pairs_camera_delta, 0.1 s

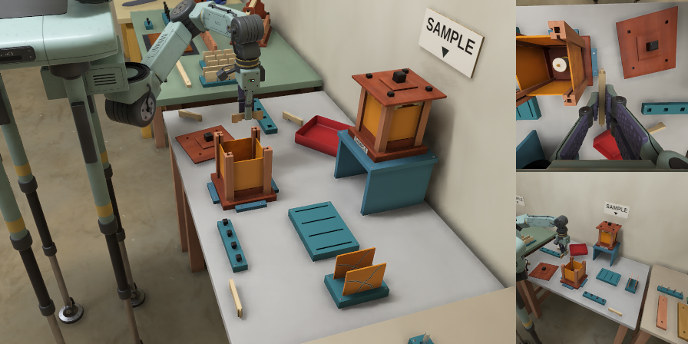R -31 -172 1369, -1 81 59, -27 -57 77, 9. Base. Camera 859, 2 -81 -59

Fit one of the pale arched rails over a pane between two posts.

position x=+2 y=+13 z=-64 rotation rx=+0.0 ry=-0.4 rz=-0.3 grip=-9 | base forward=+0 left=+0 turn_left=+0.0
